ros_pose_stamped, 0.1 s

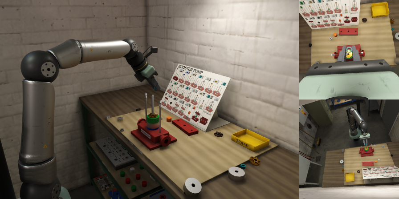R 575 164 276, 58 0 -81, 1 -100 0, 18. Base. Camera 27 -688 597, 48 80 -35, 85 -52 -1
pose: {position: {x: 0.5750, y: 0.1644, z: 0.2765}, orientation: {x: -0.952, y: -0.003, z: -0.305, w: 0.001}}
gripper: {position: 0.0180}
base: {forward: 0.0000, left: 0.0000, turn_left: 0.000}

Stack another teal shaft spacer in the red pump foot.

pose: {position: {x: 0.5644, y: 0.1760, z: 0.2646}, orientation: {x: -0.953, y: -0.003, z: -0.304, w: 0.001}}
gripper: {position: 0.0142}
